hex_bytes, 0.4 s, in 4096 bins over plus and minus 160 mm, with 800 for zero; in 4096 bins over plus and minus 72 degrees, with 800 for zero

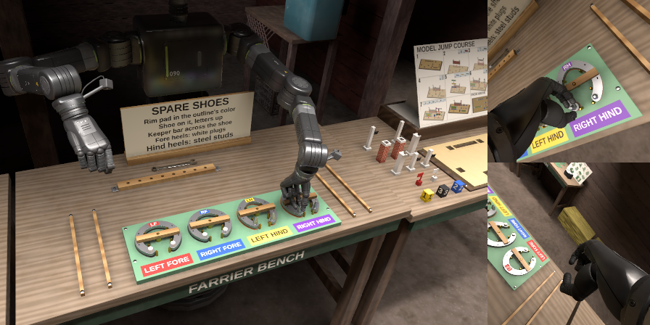R -301 620 789, 1 100 0, 70 0 -72, 10, tips 17 29 106, 17 65 108, 7 43 74, -10 40 66, -22 39 59. L 245 862 971, 18 93 -33, 44 -37 -82, 12, tips 15 -32 125, 25 -59 125, 6 -59 125, -10 -43 56, -22 -42 51. Base. Camera 920, 4 59 81, 100 -7 0

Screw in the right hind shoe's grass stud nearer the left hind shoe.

800800800800800800E658008008008008008008008008008008008008008008007EF80E8027FD9F0341CF17FF80E7FF7F37DC8008007E37FF80381D85880081483E800800800
